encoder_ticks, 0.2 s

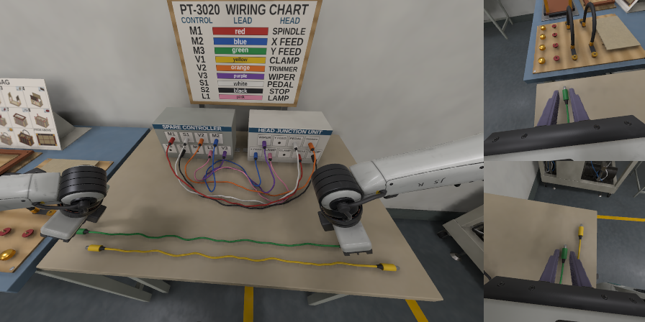R joints 106 36 -122 129 -94 95 0, 323 -269 45, 0 -50 -87, -100 0 0, 26. L joints 108 72 -131 130 -122 103 -31, 322 476 45, 0 65 -76, 100 0 0, 26. Torso joints 353. Base. Head 3 44. Camera 152 4 486, 72 4 -69, 5 -100 0
3255,2460,659,3515,980,3123,2051,26,3276,2872,556,3523,657,3219,1698,26,353,0,0,2048,2083,2548

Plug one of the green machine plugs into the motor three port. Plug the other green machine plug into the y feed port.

3255,2460,659,3515,980,3123,2050,26,3276,2870,558,3519,658,3218,1696,26,353,0,0,2048,2083,2548
